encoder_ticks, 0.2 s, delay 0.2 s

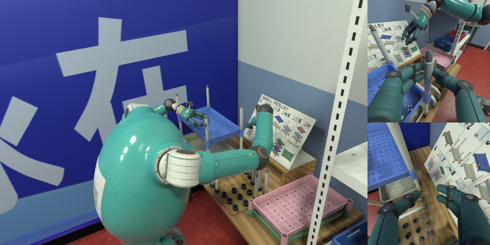R joints 88 14 -42 58 66 -61 69, 640 154 922, 29 62 -73, 93 -37 5, 31, tips 0 -25 145, 12 24 147, -12 24 147. L joints -4 51 28 130 -77 56 -131, 393 275 964, 57 -74 -36, -79 -61 0, 10, tips 0 13 144, 12 -14 146, -12 -14 146. Torso joints 441. Base. Camera -152 -852 1660, 31 82 -48, 91 -40 -10
3045,2212,1565,2710,2802,1352,2839,31,0,-25,145,12,24,147,-12,24,147,2006,2626,2361,3523,1177,2683,552,10,0,13,144,12,-14,146,-12,-14,146,441,0,0,2048

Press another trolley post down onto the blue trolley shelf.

3001,2252,1570,2772,2775,1368,2869,31,0,-24,145,12,23,147,-12,23,147,2006,2626,2364,3527,1174,2685,555,17,0,17,144,12,-18,146,-12,-18,146,441,0,0,2048
